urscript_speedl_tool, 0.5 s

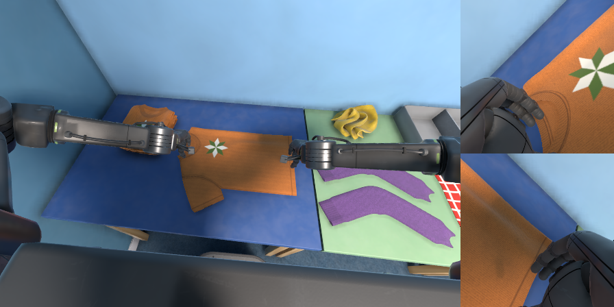R 216 567 340, -1 100 -2, 11 2 99, 40, tips 13 13 105, 17 65 105, 4 65 105, -10 66 102, -23 68 92. L -160 567 380, 0 100 -3, -11 -3 -99, 40, tips 13 -13 104, 18 -66 105, 3 -66 105, -11 -66 102, -23 -67 92. Base. Head 4 57. Camera 1411, 0 84 54, 100 0 0

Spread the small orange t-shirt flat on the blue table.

speedl(in_tool([0.002, -0.050, 0.053, -0.01, 0.00, 0.00]), a=5) # right
rq_move(128) # right
set_thumb([0.000, 0.000, 0.000]) # right
set_index([0.000, 0.000, 0.000]) # right
set_middle([0.000, 0.000, 0.000]) # right
set_ring([0.000, 0.000, 0.000]) # right
set_little([0.000, 0.000, 0.000]) # right
speedl(in_tool([-0.001, 0.050, 0.051, 0.03, 0.00, 0.00]), a=5) # left
rq_move(130) # left
set_thumb([0.000, 0.000, 0.000]) # left
set_index([0.000, 0.000, 0.000]) # left
set_middle([0.000, 0.000, 0.000]) # left
set_ring([0.000, 0.000, 0.000]) # left
set_little([0.000, 0.000, 0.000]) # left
set_base([0.000, 0.000, 0.000])
set_head([0.00, 0.00])
